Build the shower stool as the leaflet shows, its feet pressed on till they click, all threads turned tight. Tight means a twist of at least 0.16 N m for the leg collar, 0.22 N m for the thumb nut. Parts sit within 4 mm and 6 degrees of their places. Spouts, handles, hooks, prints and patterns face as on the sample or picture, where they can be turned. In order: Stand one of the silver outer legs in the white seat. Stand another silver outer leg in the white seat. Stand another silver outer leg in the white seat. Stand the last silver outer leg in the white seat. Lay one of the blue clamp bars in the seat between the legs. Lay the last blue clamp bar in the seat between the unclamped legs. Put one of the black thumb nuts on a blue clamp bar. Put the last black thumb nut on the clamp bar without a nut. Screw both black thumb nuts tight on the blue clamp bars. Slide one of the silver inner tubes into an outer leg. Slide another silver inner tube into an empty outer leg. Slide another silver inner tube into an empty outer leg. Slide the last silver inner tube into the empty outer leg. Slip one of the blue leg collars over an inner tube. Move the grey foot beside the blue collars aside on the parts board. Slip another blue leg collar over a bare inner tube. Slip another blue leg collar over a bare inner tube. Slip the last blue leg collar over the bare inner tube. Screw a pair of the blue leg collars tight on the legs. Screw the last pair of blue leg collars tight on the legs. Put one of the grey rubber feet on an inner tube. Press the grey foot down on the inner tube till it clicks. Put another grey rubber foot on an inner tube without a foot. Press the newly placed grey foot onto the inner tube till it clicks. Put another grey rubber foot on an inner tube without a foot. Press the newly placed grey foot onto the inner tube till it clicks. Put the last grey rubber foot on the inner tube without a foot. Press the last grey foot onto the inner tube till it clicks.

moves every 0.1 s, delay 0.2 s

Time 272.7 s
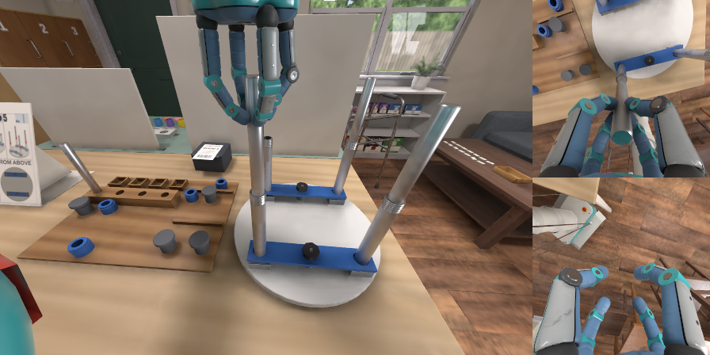C536 R616497223500600500585500448046t500470623i529500623m500530623r470500623e623445150 L498516299500600502591499542013t500515622i514500623m500489622r488500622e435464335 E532536

L500504499i472502480r525502482
L500504499i472502480r525502482
L499504499i472502480r525502482
L499504500i472502480r525502482
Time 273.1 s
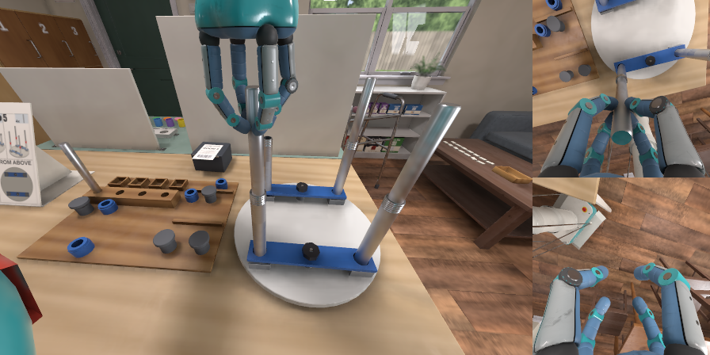C536 R616497223500600500585500448046t500470623i529500623m500530623r470500623e623445150 L498518299500600502591499542013t500515622i514500623m500489622r488500622e435466335 E532536

L500504500i472502480r525502482
L500505500i472502480r525502482
L500505499i472502480r525502482
L499504499i472502480r525502482
